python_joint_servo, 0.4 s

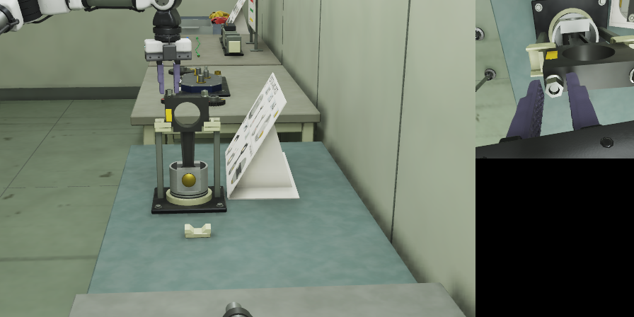R joints -74 110 90 90 70 91 -114, 721 250 304, 0 0 -100, 99 14 0, 25. Torso joints 667. Base. Camera 778 -1414 641, 7 95 -30, 100 -7 0
arm.servo_j([-1.295, 1.922, 1.562, 1.568, 1.223, 1.580, -1.987])
arm.gripper.move(0.025)
torso.move(0.667)
base.move(0.000, 0.000, 0.000)

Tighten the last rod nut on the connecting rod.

arm.servo_j([-1.295, 1.935, 1.577, 1.566, 1.208, 1.567, -2.565])
arm.gripper.move(0.000)
